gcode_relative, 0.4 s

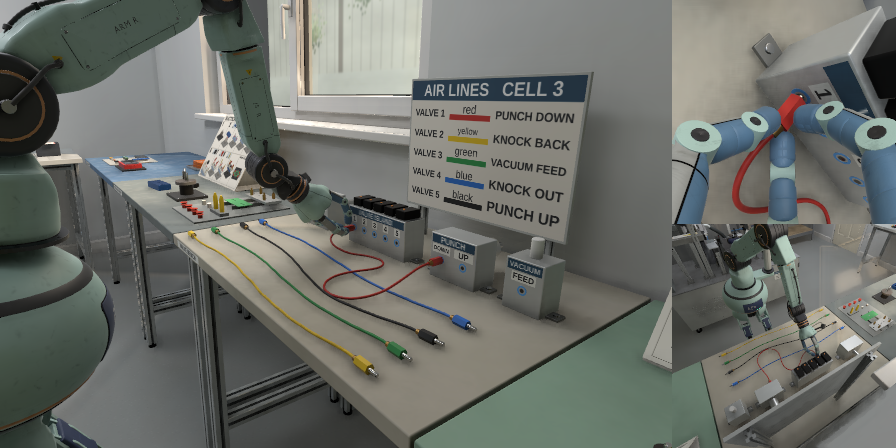R 600 133 49, 78 0 -63, 29 -89 36, 10, tips 0 -11 147, 14 8 146, -11 5 148. Base. Camera -2 -705 349, 55 79 -28, 82 -57 0

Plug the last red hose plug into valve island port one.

G91 G1 X6.6 Y-0.2 Z0.1 A0.0 B0.0 C0.0 S0.0
M100 (thumb) 0.0 7.2 -2.0
M100 (middle) 8.6 -2.1 -4.9
